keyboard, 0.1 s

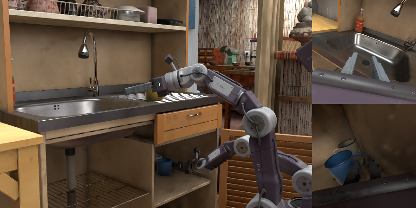R 121 598 1879, -46 24 85, 89 9 46, 22. L -90 127 1282, -92 24 30, 31 0 95, 38. Camera 651, 0 14 99, 100 -1 0

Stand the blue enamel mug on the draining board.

R> a5 f2 w10
